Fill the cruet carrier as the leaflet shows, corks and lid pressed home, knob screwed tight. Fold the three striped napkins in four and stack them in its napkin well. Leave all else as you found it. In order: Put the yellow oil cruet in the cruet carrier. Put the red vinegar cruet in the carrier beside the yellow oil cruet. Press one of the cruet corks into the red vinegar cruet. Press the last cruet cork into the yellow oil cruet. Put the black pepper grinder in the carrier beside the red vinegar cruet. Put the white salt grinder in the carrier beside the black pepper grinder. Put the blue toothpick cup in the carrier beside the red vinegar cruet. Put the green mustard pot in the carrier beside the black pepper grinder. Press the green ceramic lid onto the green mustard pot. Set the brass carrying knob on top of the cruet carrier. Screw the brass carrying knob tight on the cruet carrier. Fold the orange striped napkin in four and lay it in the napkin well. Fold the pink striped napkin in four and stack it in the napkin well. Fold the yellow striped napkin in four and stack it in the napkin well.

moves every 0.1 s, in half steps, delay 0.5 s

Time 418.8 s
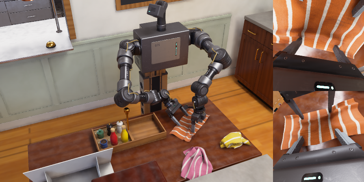C535 R567810610563564455442500419105e472748595 L587812596500600500558500581106e622708632

hold
hold
R497508497
hold
L500508500
R499506498
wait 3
R497506500
R494506500
R493506501
hold
R494506502
R494506502
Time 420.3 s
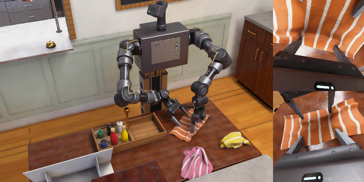C535 R567810610563564455442500419106e472748595 L587812596500600500558500581106e622708632

R494506502
R494506502
hold
hold
hold
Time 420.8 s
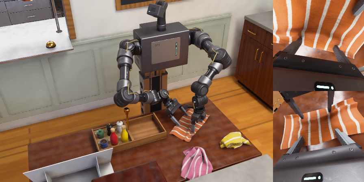C535 R566810611563564455442500419106e472748595 L587812596500600500558500581106e622708632

L500506500
R497502500 L500504500
R497498500 L500498500
R497494500 L501494502
R497488500500500503500 L501490502
R498486501 L501488502
R500488500 L500488500
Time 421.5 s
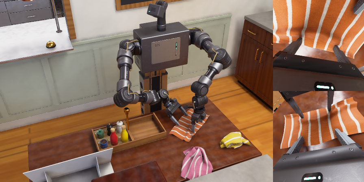C535 R566810611563564455442500419106e471748595 L587812596500600500558500581106e622708632

L500492500
R500498500
hold
hold
hold
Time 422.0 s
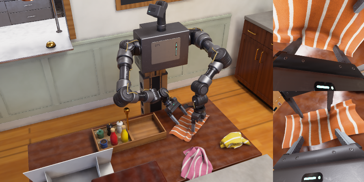C535 R566808611562565455442499419106e471746594 L587810596500600501558499581107e622706633

R500500500500500500493 L500500500499500498493
hold
L500500500500500500493
R500500500500500500493 L500500500500500500493
L501500502500500500493
R501500502500500500493 L500500500500500500493
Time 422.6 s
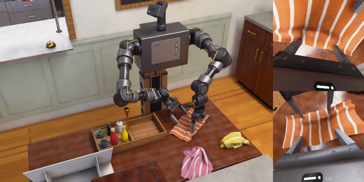C535 R566807611562565455442499419106e471746594 L587810596500600501558499581103e622706633

L500500500500500500493
R500500500500500500493 L500500500500500500493
L500500500500500500493
R500500500500500500493 L500500500500500500493
L500500500500500500493
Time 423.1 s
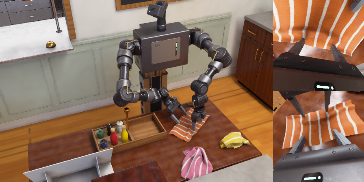C535 R566807611562565455442499419086e471746594 L587810596501600501558499581086e622706633

R500500500500500500493 L500500503500500500493
L501500502500500500493
R500500500500500500493 L500500500500500500493
L500500500500500500493
R500500500500500500494 L500500500500500500495
